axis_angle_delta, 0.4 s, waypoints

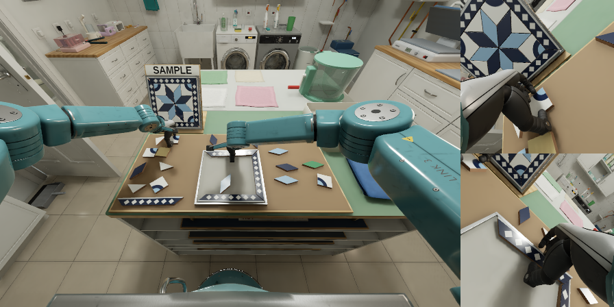R 571 -6 24, -2 0 -100, 100 1 -2, 24, tips 16 20 107, 16 74 108, 6 44 71. L 663 261 17, 0 0 -100, -100 -3 0, 26, tips 17 -18 107, 17 -76 108, 6 -43 68. Base. Head 0 49. Camera 146 0 511, 66 0 -75, 0 -100 0

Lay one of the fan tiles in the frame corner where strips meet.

right position: 0.6 -1.4 2.6; rotation: -0.05 -0.06 -1.00 1.5; thumb: 0.0 0.0 0.0; index: 0.0 0.0 0.0; middle: 0.0 0.0 0.3
left position: 0.0 -0.3 1.5; gripper: 1.2; thumb: 0.1 -1.2 -0.3; index: 0.2 1.2 -0.4; middle: 0.0 0.0 -0.3
base: 0.0 0.0 0.0
head: -0.1 0.0
